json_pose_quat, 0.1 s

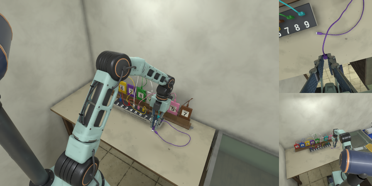R 489 27 135, -23 -4 -97, 20 -98 -1, 15. Base. Camera -33 -328 865, 57 53 -62, 70 -71 3
{"arm": {"position": [0.489, 0.027, 0.135], "rotation": [0.009, 0.988, 0.100, -0.119], "gripper": 0.015}, "base": [0.000, 0.000, 0.000]}

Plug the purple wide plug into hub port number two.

{"arm": {"position": [0.495, 0.070, 0.139], "rotation": [-0.002, 0.994, 0.101, -0.040], "gripper": 0.008}}
